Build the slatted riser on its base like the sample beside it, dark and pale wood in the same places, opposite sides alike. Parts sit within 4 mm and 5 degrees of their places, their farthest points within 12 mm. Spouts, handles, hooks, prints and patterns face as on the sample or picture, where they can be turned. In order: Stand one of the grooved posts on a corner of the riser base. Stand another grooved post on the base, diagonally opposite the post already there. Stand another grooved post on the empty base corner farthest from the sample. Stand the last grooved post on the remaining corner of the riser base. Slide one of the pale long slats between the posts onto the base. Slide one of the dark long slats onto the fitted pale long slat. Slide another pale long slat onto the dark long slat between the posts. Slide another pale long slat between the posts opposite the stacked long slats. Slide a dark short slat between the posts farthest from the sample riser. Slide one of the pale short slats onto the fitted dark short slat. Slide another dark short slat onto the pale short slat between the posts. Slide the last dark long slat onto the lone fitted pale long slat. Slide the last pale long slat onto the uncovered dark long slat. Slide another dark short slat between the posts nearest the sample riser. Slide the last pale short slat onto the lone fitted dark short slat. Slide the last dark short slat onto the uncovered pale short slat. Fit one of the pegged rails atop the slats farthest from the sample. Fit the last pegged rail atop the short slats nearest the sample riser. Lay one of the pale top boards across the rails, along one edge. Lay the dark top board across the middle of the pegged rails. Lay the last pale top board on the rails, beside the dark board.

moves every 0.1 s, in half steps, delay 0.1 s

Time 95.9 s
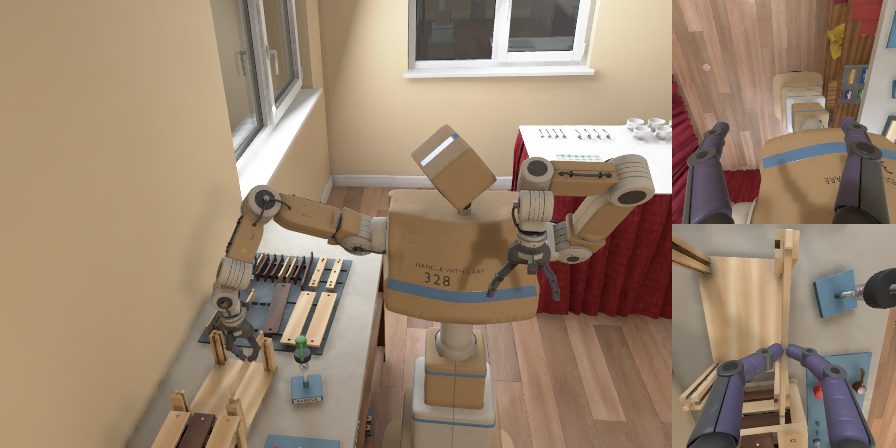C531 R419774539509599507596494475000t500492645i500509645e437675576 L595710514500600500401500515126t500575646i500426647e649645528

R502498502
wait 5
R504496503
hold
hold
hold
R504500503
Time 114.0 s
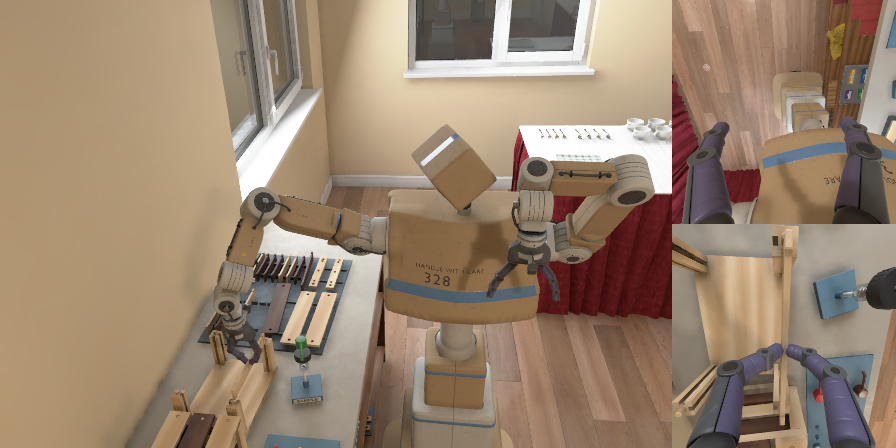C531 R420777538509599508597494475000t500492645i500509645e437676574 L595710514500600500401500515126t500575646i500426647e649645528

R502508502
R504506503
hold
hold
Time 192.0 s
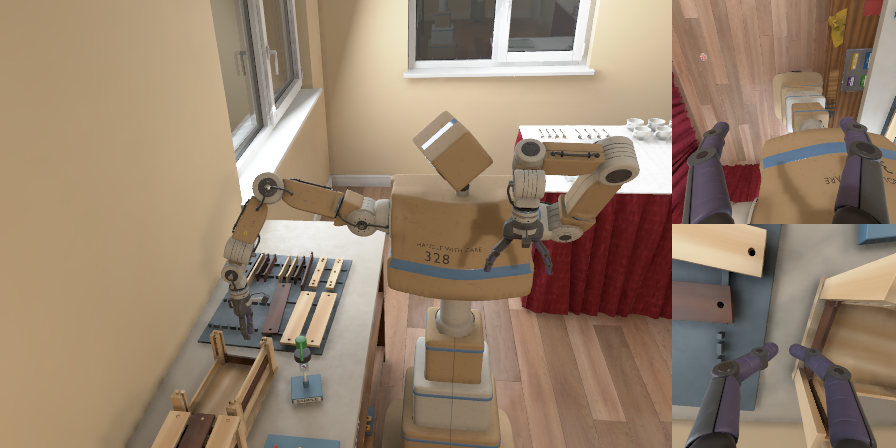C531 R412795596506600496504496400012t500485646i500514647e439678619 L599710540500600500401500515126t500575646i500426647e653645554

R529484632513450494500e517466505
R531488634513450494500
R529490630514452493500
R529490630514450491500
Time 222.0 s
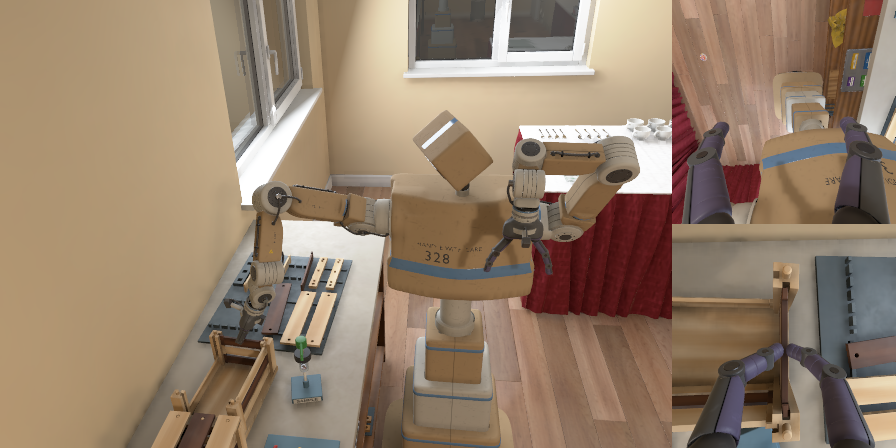C531 R409787573461591517528494596000t500492645i500509646e443677589 L599710540500600500401500515126t500575646i500426647e653645554

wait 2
Rt500514493i500477488
R502496500t500501500i500499500
Rt500498500i500502500
Rt500496500i500503500
Rt500496499i500502499
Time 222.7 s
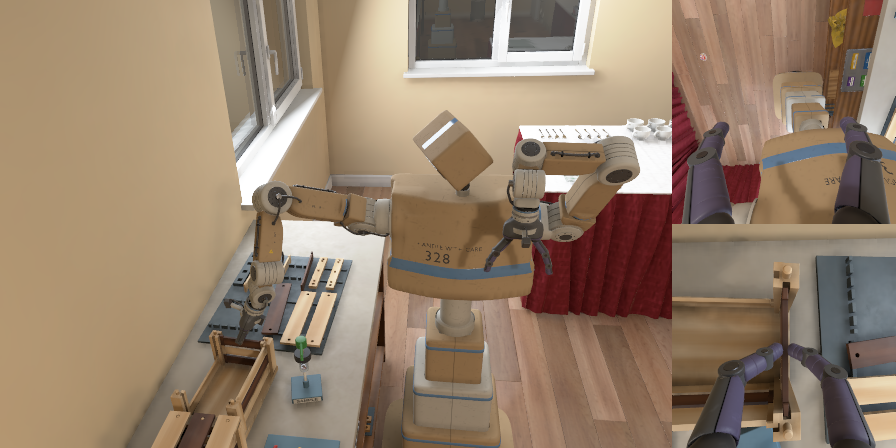C531 R409787572461591517528494596005t500490646i500512647e443677589 L599710540500600500401500515126t500575646i500426647e653645554

Rt500497500
Rt500496500i500503500
Ri500503500
Rt500497500
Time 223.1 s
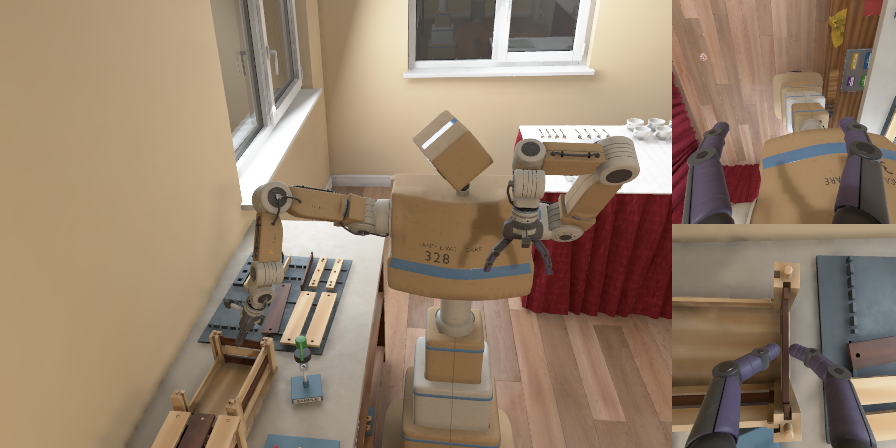C531 R409787572461591517528494596012t500486645i500514647e443677589 L599710540500600500401500515126t500575646i500426647e653645554

hold
hold
hold
R503476507500502500500t500499501
R507458518498506500500t500503499i500494498
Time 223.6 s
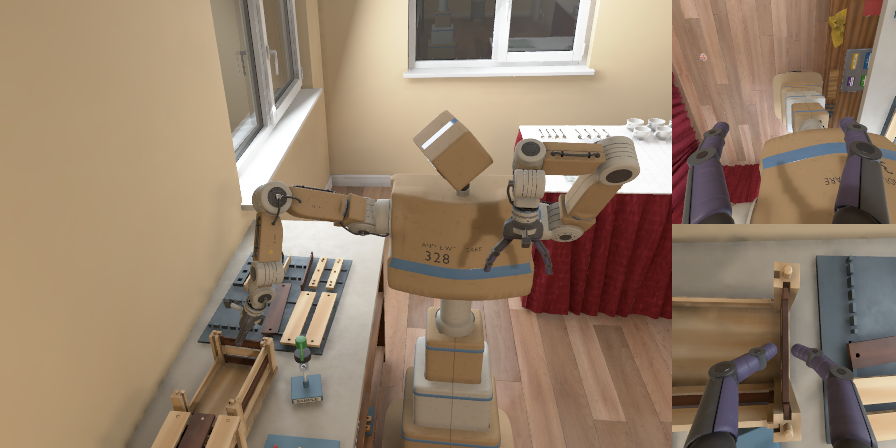C531 R409785573461591517528494596016t500483646i500516647e443676590 L599710540500600500401500515126t500575646i500426647e653645554

R519462551496516497500t500502500i500498500
R528474585495528495500t500505498i500493497
R538486609493536495500t500499501i500502501e499476577
R543492625493542493500t500503499i500495498e507474577
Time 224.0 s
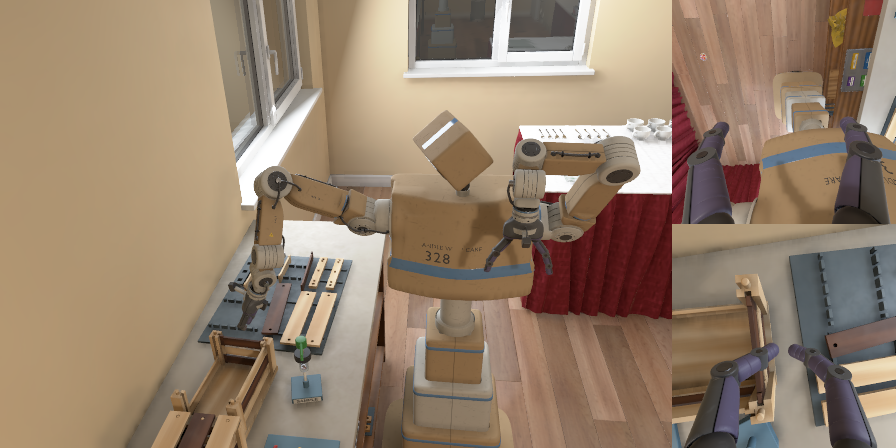C531 R414780588467593519545497589008t500487645i500511645e443670605 L599709540500600501401500515126t500575646i500426647e653645554

R544496627495544493500t500498501i500503501e513476570
R544500629497544493500i500502501e516480564
R543504631499546494500t500498501
R542506627501546496500
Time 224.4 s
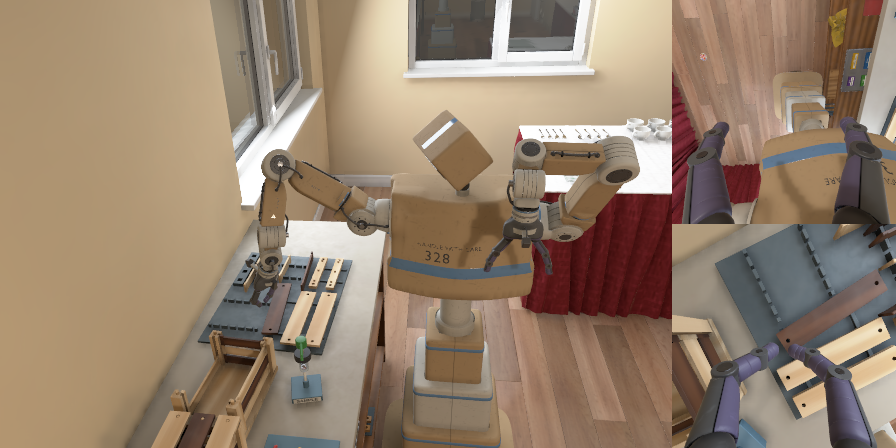C531 R423781615479595525571497571012t500485646i500513646e447664620 L599710540500600501401500515126t500575646i500426647e653645554

R545506631501546496500
R545508631503544496500
R543510631505546497500
R544512629505544497500
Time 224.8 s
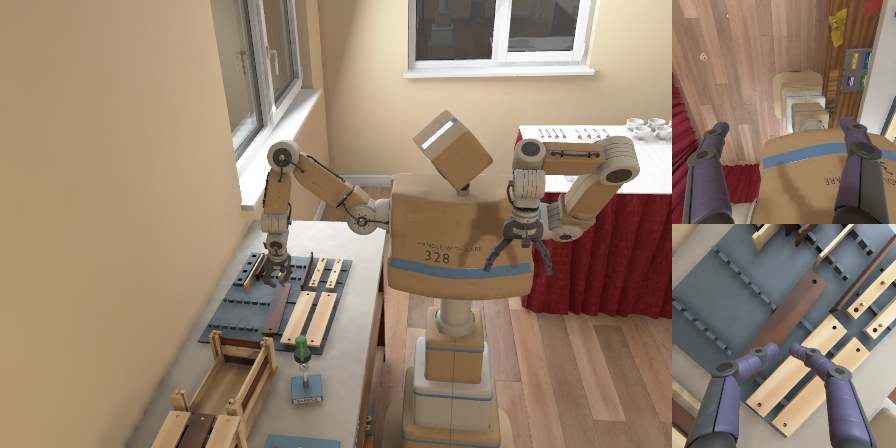C531 R433784642491595531590495543012t500485646i500514646e450663630 L599710540500600500401500515126t500575646i500426647e653645554

R544514629507544497500
R546518629509544498500
R544520627508544500500
R544524627510544500500
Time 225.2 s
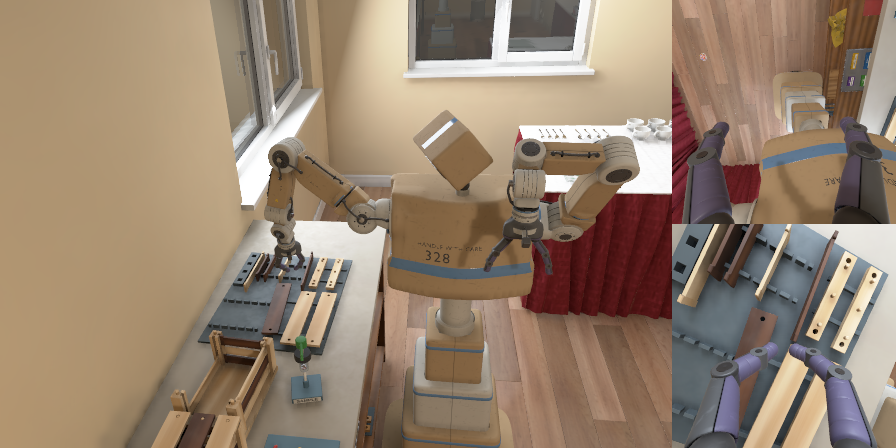C531 R442788670503593536599492512012t500485646i500514646e450667639 L599710540500600501401500515126t500575646i500426647e653645554

R541528614510538500500
R537530599510532500500
R527532571508524502500
R516534544506514501500
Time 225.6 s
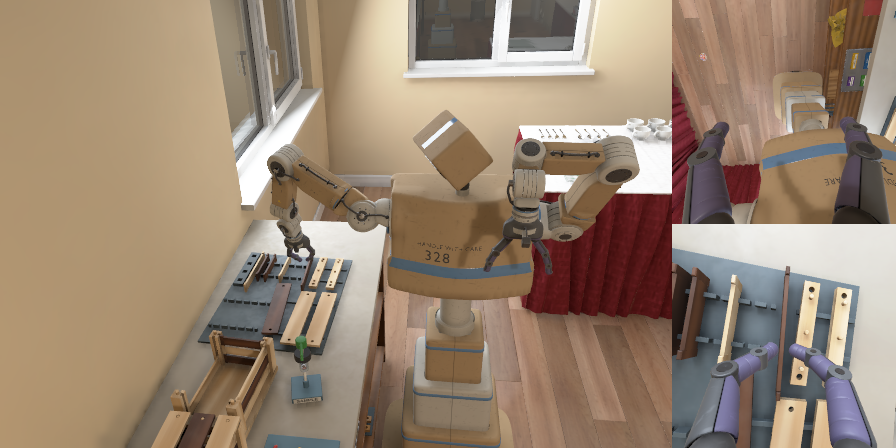C531 R449795690512591539599492487012t500485646i500514646e448678645 L599710541500600500401500515126t500575646i500426647e653645554

R508528520504506501500
R505518505
R502510500
R502504500
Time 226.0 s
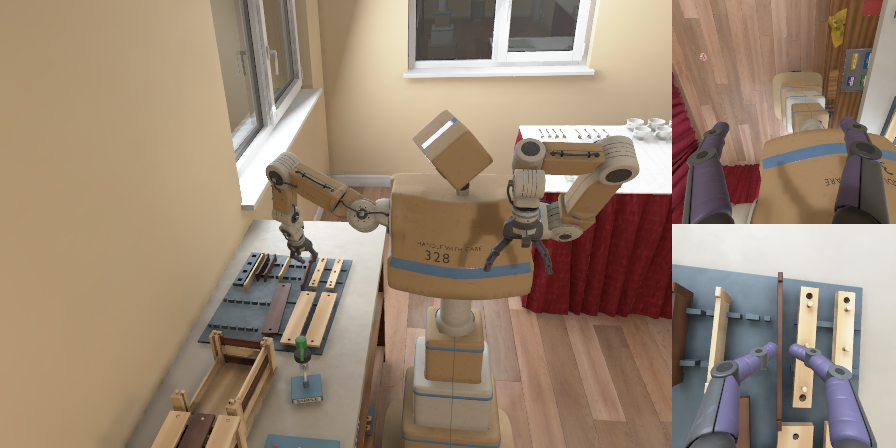C531 R450800693513591540599493484012t500485646i500514646e446683646 L599710540500600500401500515126t500575646i500426647e653645554

hold
hold
hold
R500514500e502514513
R498530500e518526544
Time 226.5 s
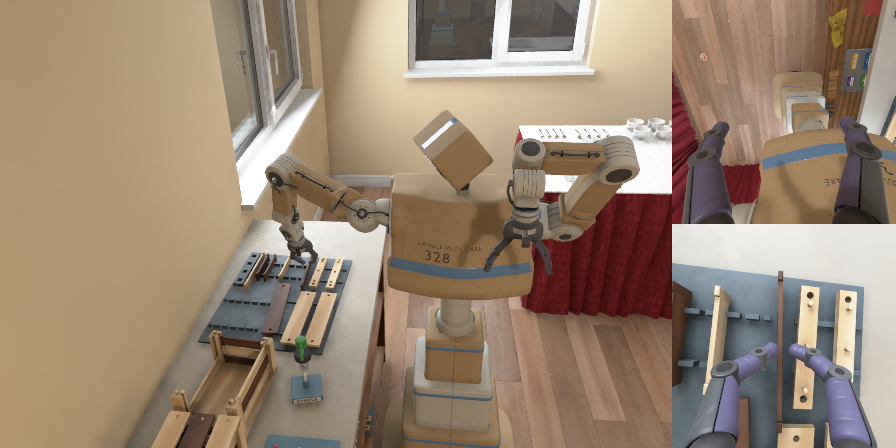C531 R450801693513590541599493484012t500485646i500514646e446684647 L599710540500600500401500515126t500575646i500426647e653645554

R498534500e534532566
R502528502502502500500e540528565
R504520501e528526544
R504510501e514518523
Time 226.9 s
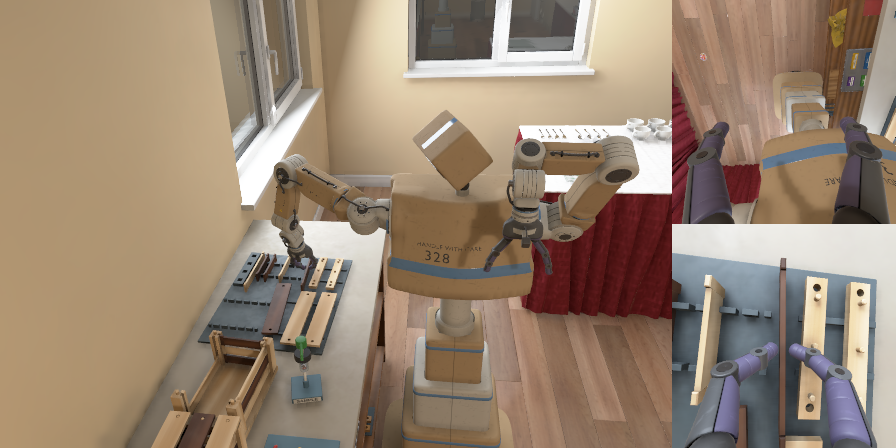C531 R450808692513590541598493484012t500485646i500514646e453691660 L599710541500600500401500515126t500575646i500426647e653645554

R502502500
hold
hold
hold
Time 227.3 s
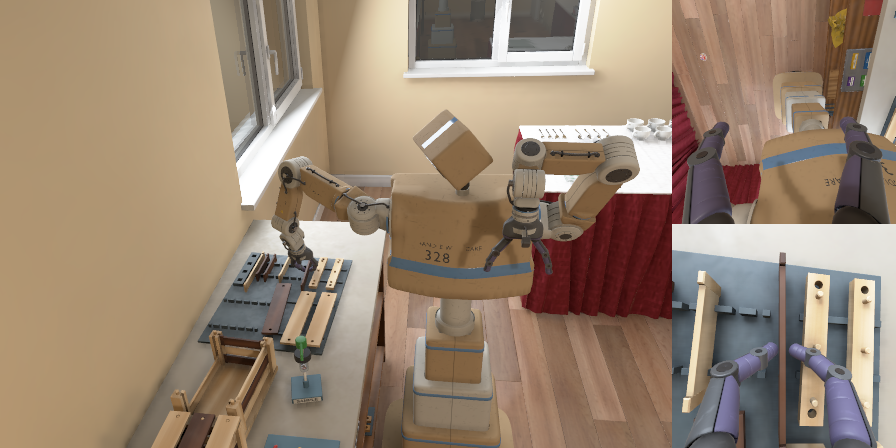C531 R450809692513590541598493484012t500485646i500514646e453692661 L599710541500600500401500515126t500575646i500426647e653645554

Rt500505500i500496500
hold
Rt500505500i500496500
Rt500505500i500496500
Rt500505498i500492497
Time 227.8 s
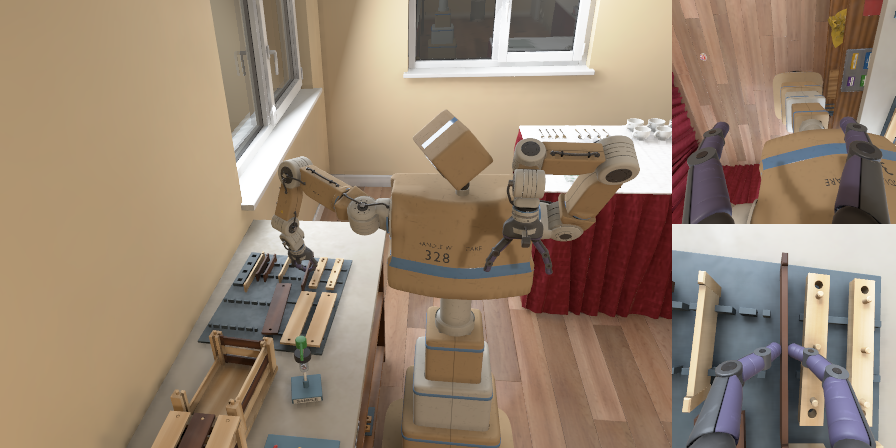C531 R450809692513590541598493484005t500489646i500511647e453691661 L599710541500600500401500515126t500575646i500426647e653645554

Rt500515491i500476487
Rt500524484i500464475
Rt500526483i500462473
R502492500t500526484
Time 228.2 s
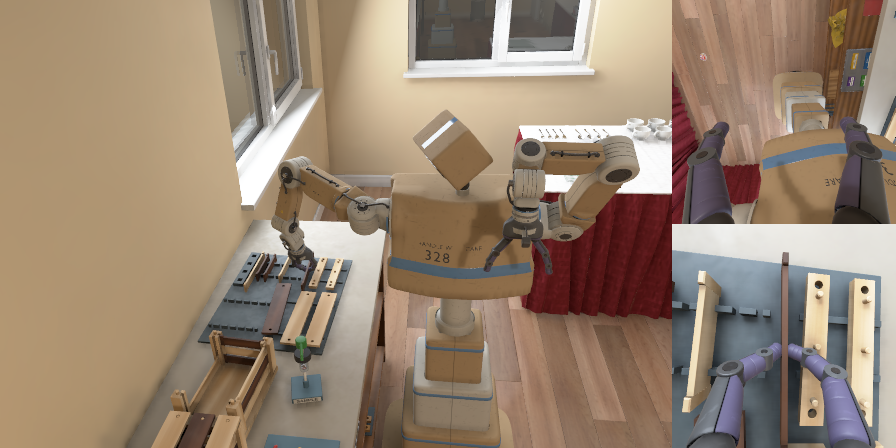C531 R450809692513590541598493484000t500492645i500509645e453692661 L599710541500600500401500515126t500575646i500426647e653645554

R500484500498498502500
R502474500t500525485
R502468500
R502466500
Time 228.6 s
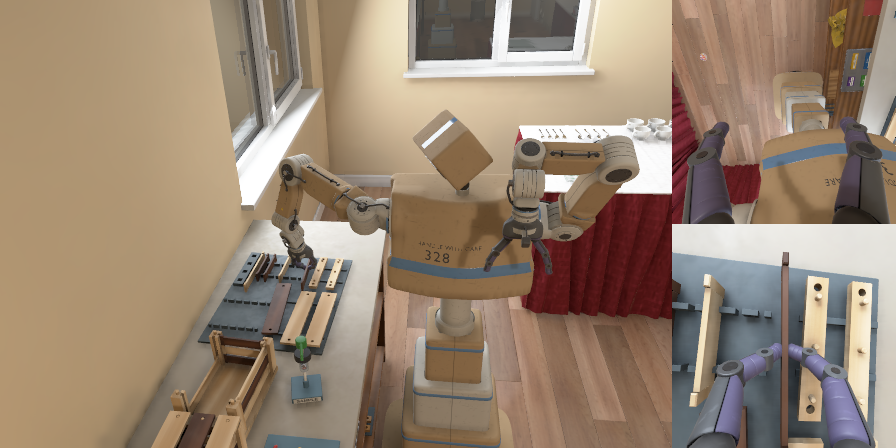C531 R450807692512591540599493485000t500492645i500509645e454689661 L599710541500600500401500515126t500575646i500426647e653645554

R502470500
R500478500
R502488500
hold
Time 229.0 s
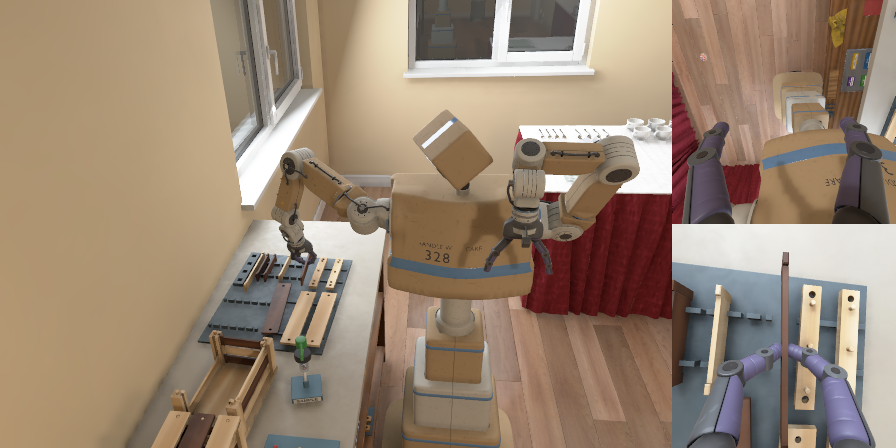C531 R449801692512591540599493485000t500492645i500509645e456683660 L599710541500600500401500515126t500575646i500426647e653645554

hold
hold
R499476496500498500500
R494454487500492500500
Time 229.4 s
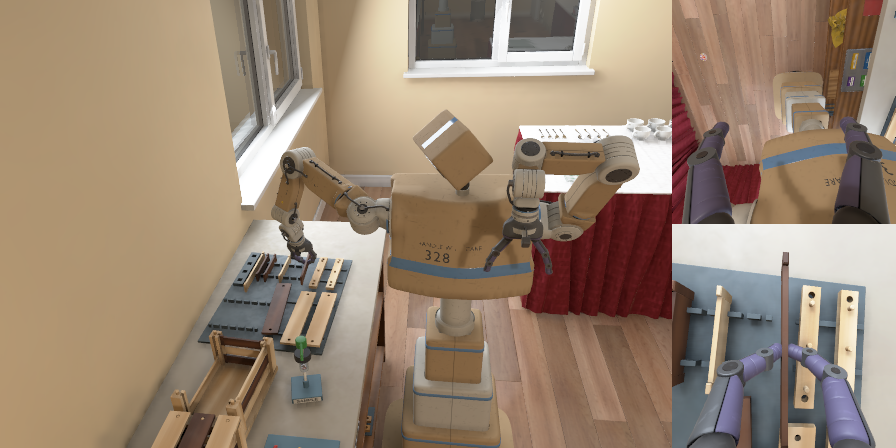C531 R449799692512591540599493485000t500492645i500509645e456682660 L599710541500600500401500515126t500575646i500426647e653645554

R485440462502476500500
R472438433502460500500e507444467
R459444406500444500500
R452450391500434500500
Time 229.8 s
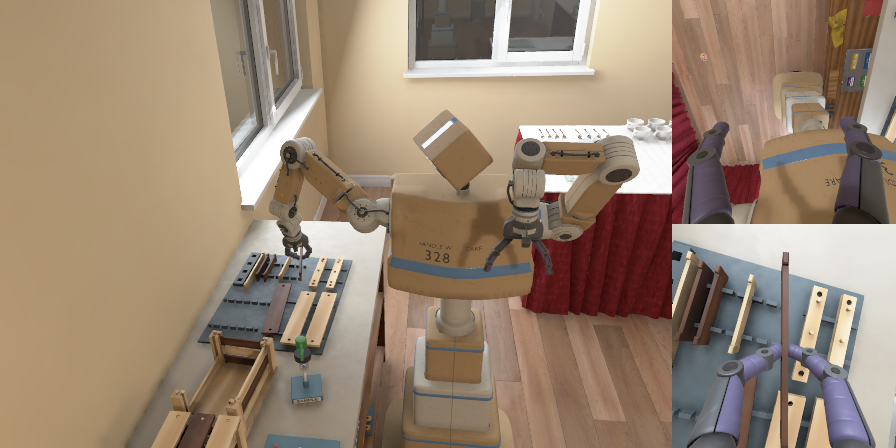C531 R443787679501590543599494512000t500492645i500509645e458670653 L599710541500600500401500515126t500575646i500426647e653645554

R448456380500428498500
R446462379500426498500
R446468381500426500500e494484468
R446470379498426502500
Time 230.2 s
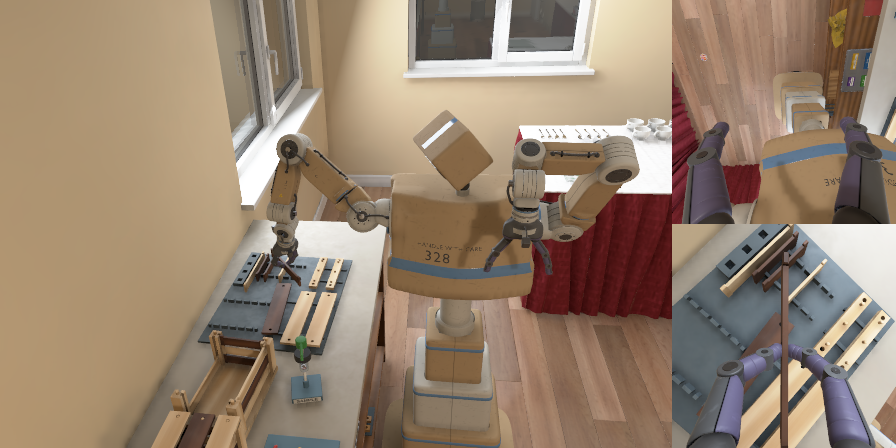C531 R431779654480590538579492561000t500492645i500509645e456664643 L599710540500600500401500515126t500575646i500426647e652645554

R446474381498426500500
R446476381500424500500
R444478381500424500500
R444478381498426500500
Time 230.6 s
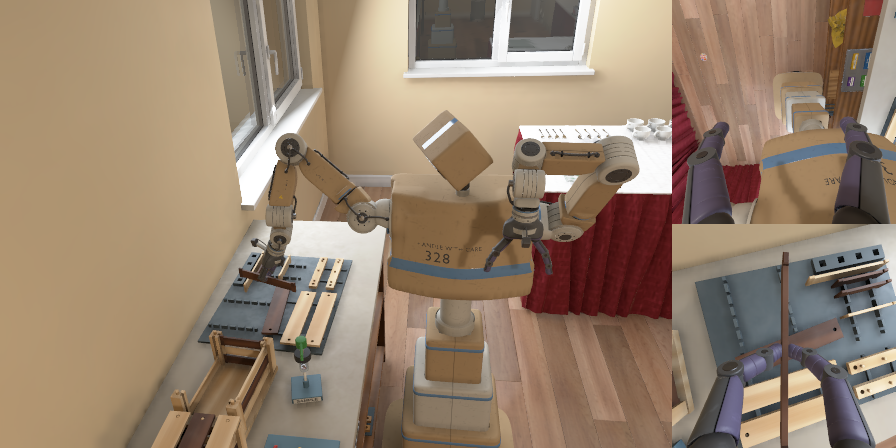C531 R419774628463590522536492593000t500492645i500509645e454663638 L599710540500600500401500515126t500575646i500426647e652645554

R444480381498426500500
R444480381498426502500
R444482381498424502500
R444484383498424502500
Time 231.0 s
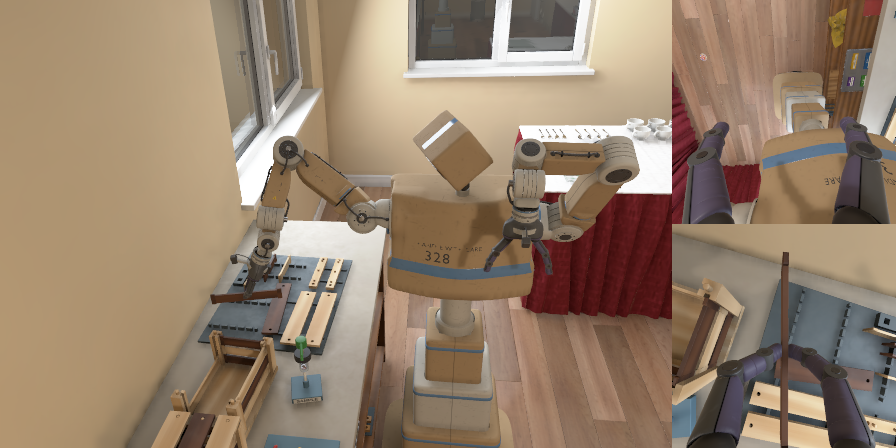C531 R406771601458591499481493598000t500492645i500509645e450665635 L599710540500600500401500515126t500575646i500426647e653645554

R443486385500426502500
R442488382500426500500
R442490382498424500500
R441492384498426502500
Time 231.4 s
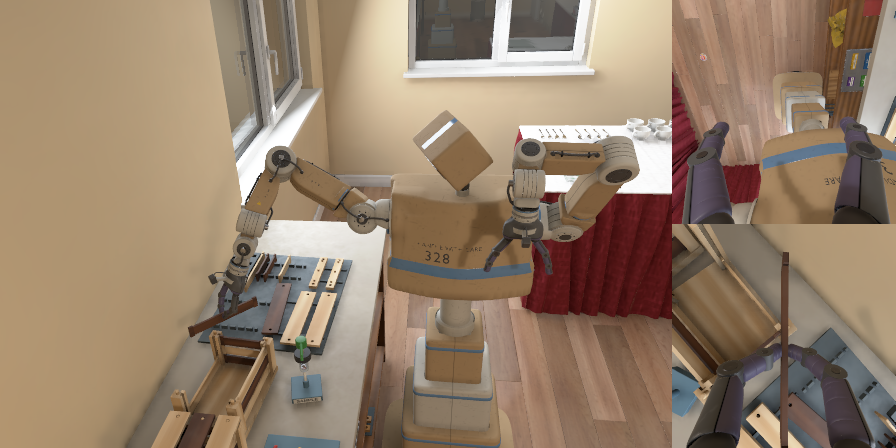C531 R395769578464591480438493578000t500492645i500509645e445670631 L599710540500600500401500515126t500575646i500426647e653645554

R444496389498430502500
R449500396498434502500
R461506421498448502500e477540420
R470514443500462502500e489526422
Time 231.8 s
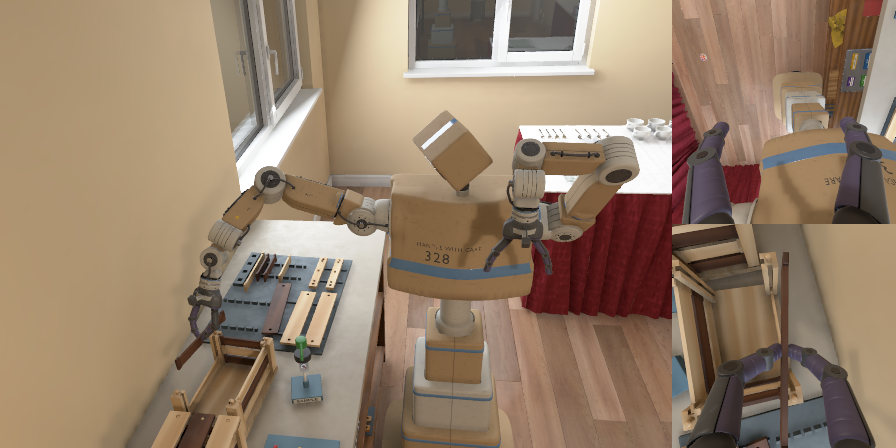C531 R382770553480591463407493536000t500492645i500509645e437682614 L599710540500600500401500515126t500575646i500426647e653645554

R487518473500480502500e494520450
R499518494e496514479
R504514503e497510493
R503510505e498508491
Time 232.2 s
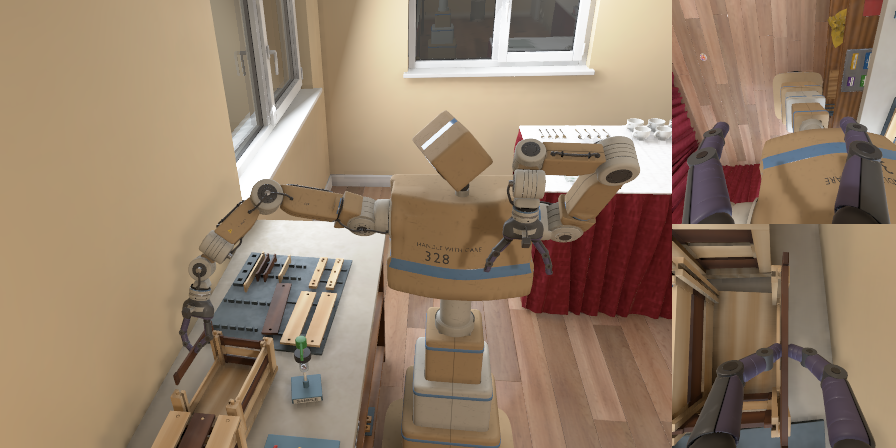C531 R381774549482590461404493527000t500492645i500509645e436685607 L599709540500600500401500515126t500575646i500426647e653645554

R502508502e500504490
R502504502e500502490
Re500502492
R504498503
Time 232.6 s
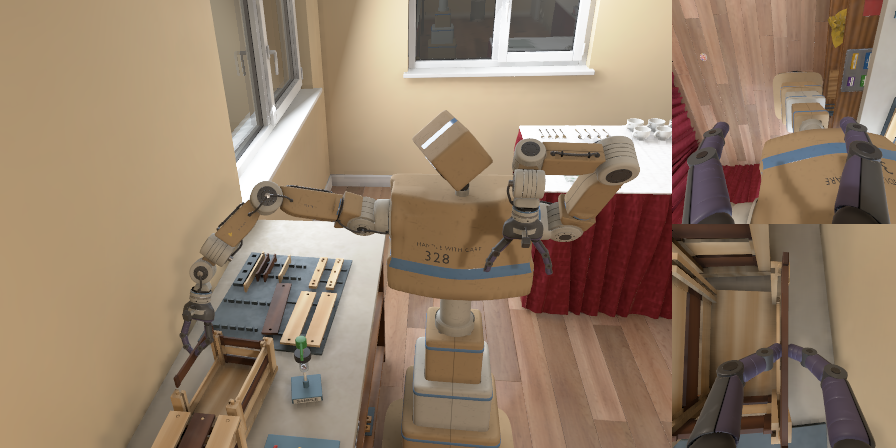C531 R380776549482590461404493527000t500492645i500509645e436685606 L599710540500600500401500515126t500575646i500426647e653645554

hold
R504496503
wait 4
R504494503
R505494505
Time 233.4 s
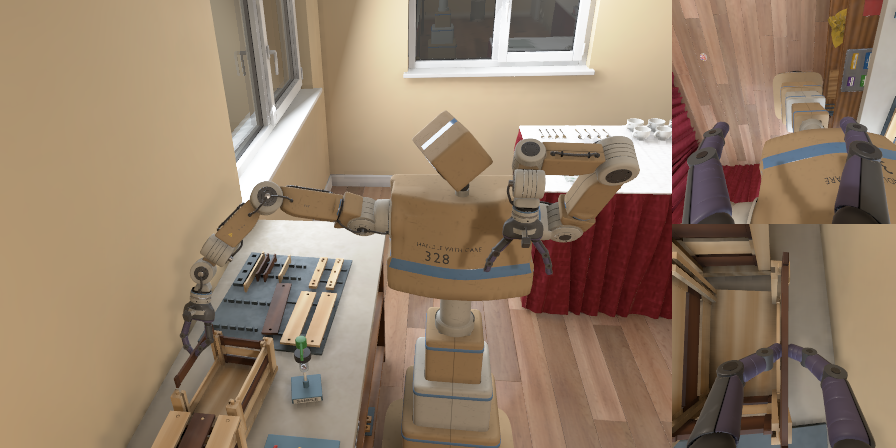C531 R380776549482590461404493527000t500492645i500509645e436685606 L599710540500600500401500515126t500575646i500426647e653645554

hold
R504494503
hold
hold
R504500501500498500500
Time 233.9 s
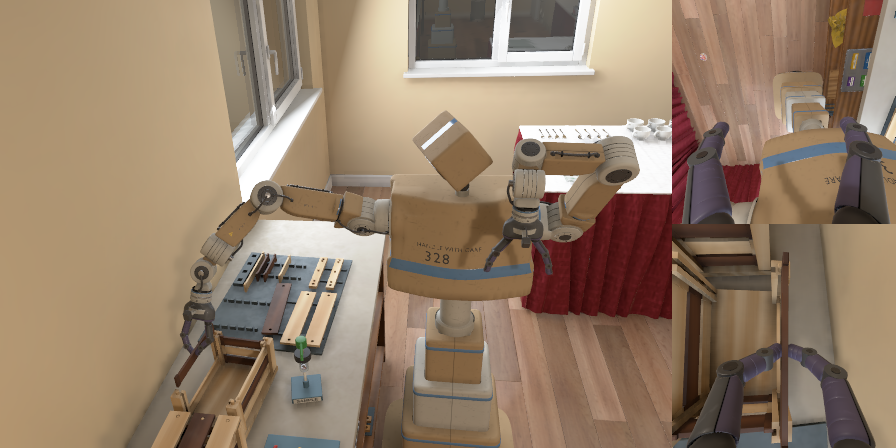C531 R381776549482590461404493527000t500492645i500509645e436685606 L599710540500600500401500515126t500575646i500426647e653645554

R504506499498496500500e498506487
R504508499
R504504501t500524486i500462473
R504502503
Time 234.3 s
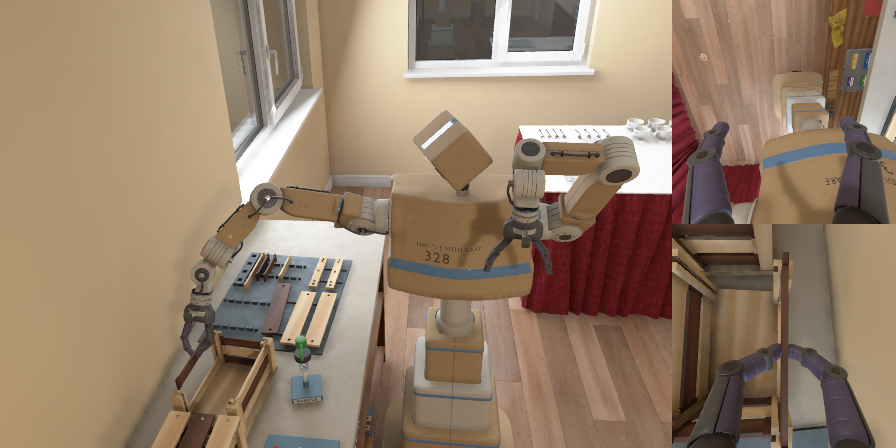C531 R381778548483590460404493526000t500492645i500509645e436685605 L599710540500600500401500515126t500575646i500426647e653645554

R504498503500500500500e503498486
Re503498486
hold
hold
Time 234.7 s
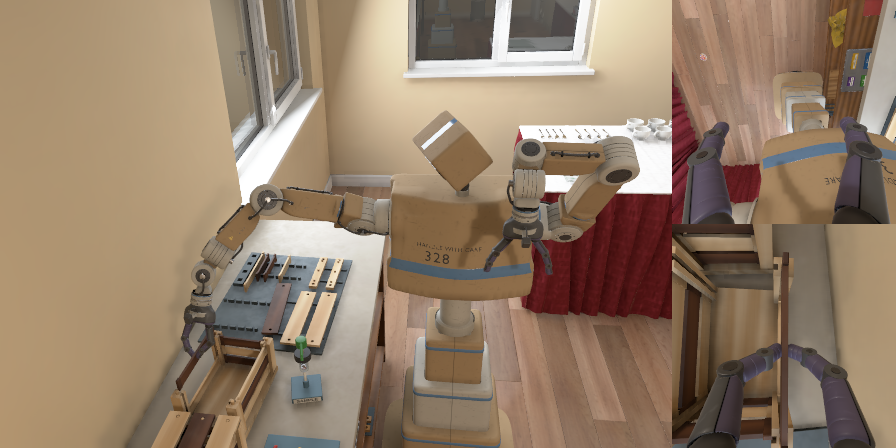C531 R381778548483590460404493526000t500492645i500509645e437685603 L599710540500600500401500515126t500575646i500426647e653645554

hold
R504496503
R504498503
R503500505
R504502503
R504506503
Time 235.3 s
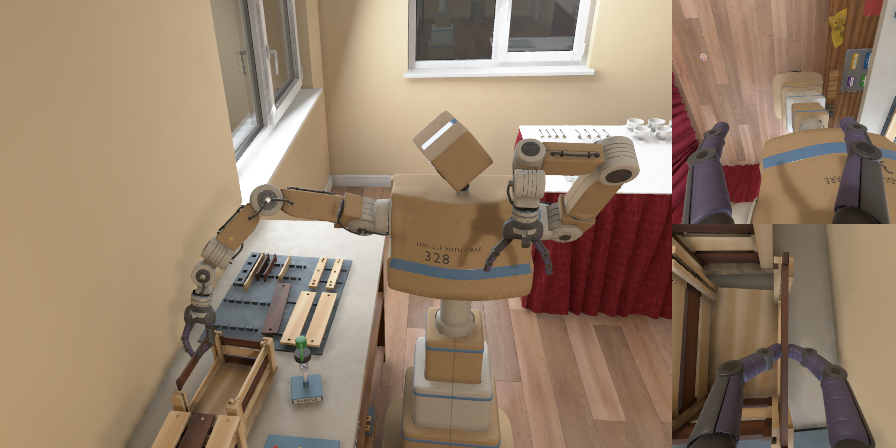C531 R381779549483590460404493526000t500492645i500509645e436685604 L599710540500600500401500515126t500575646i500426647e653645554

R504506503
R504504503
hold
hold
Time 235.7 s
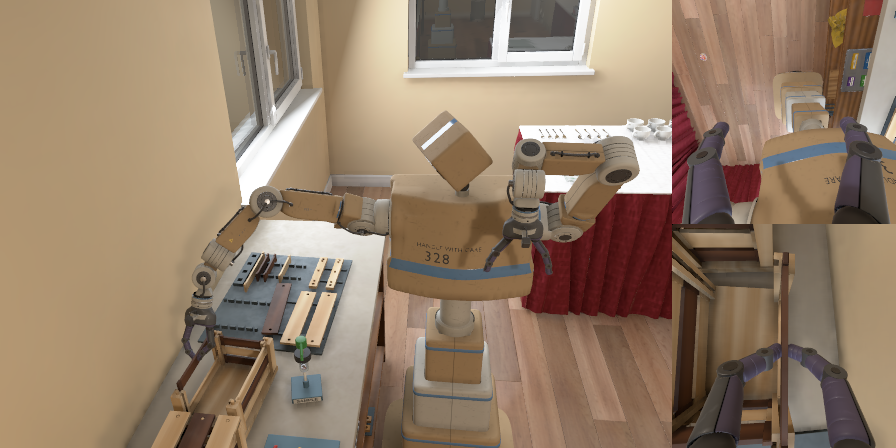C531 R381781549483590460404493526000t500492645i500509645e436686603 L599710540500600500401500515126t500575646i500426647e653645554

hold
R504510503
R504526503
R505542503e495528483
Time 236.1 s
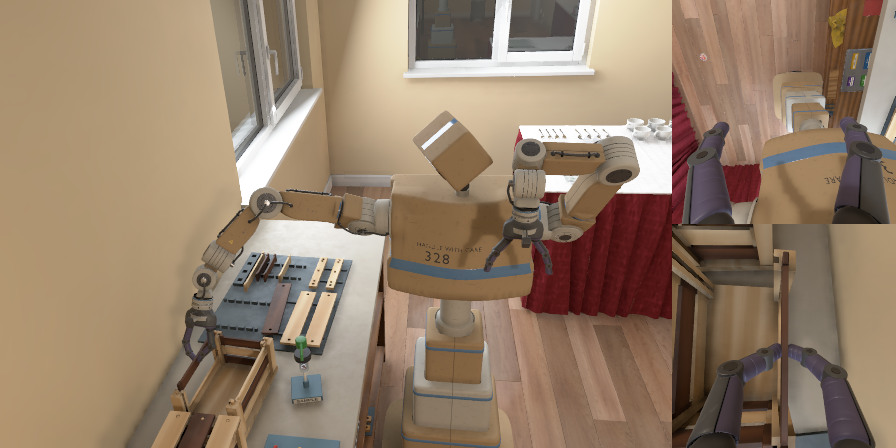C531 R381784549483590460404493526000t500492645i500509645e436689603 L599710540500600500401500515126t500575646i500426647e653645554

R505548503500502502500e493534482
R505546503
R505538503
R505526503500500500500
